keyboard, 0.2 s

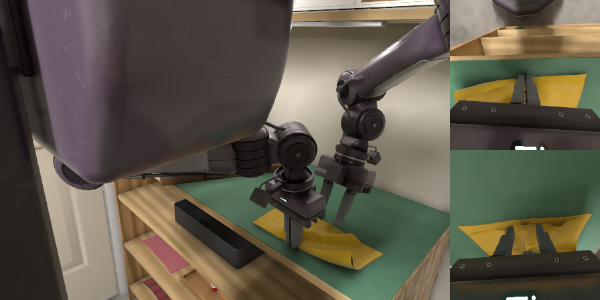R 232 373 580, -27 94 -20, 60 0 -80, 37. L 141 388 513, 10 99 8, -57 0 82, 2. Base. Camera 1202, 0 36 93, 100 -1 0

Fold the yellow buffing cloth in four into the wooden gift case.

L> x2
